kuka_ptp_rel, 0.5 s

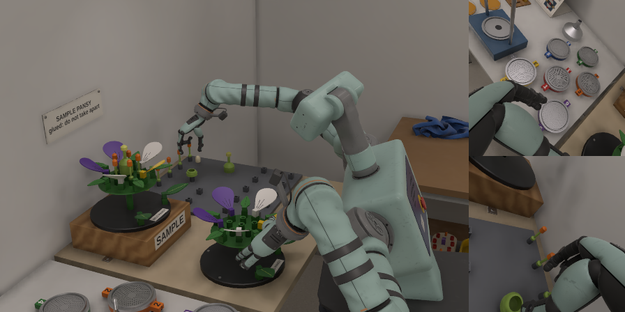R joints 106 82 -75 68 134 -72 -2, 693 -377 891, -1 1 -100, 86 51 0, 30, tips 13 10 105, 13 69 105, 6 36 62. L joints 159 147 -77 134 -99 123 -108, 330 352 1038, 36 -80 -48, -52 -60 62, 81, tips 13 10 103, 18 -89 104, 3 -89 105. Torso joints 75. Base. Camera 119 1372 1680, 22 -89 -41, -97 -23 -3

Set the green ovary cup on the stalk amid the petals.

R: PTP_REL {A1 -6.09, A2 -1.35, A3 1.19, A4 -1.89, A5 0.44, A6 4.48, A7 -7.80}
R: GRIP(30.3)
L: PTP_REL {A1 0.02, A2 -0.08, A3 0.09, A4 -0.02, A5 0.02, A6 0.05, A7 0.05}
